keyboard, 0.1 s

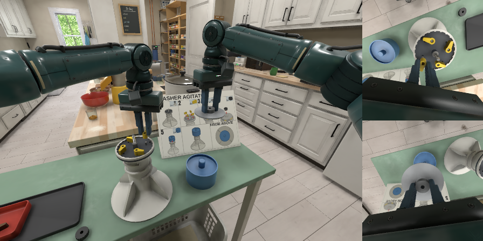R 94 194 456, 0 100 -1, -91 -1 -41, 31. L -111 245 399, -1 100 -1, -99 -1 13, 14. Base. Camera 502, 0 47 88, 100 0 0

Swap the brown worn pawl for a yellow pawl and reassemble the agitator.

R> x30 L> x14
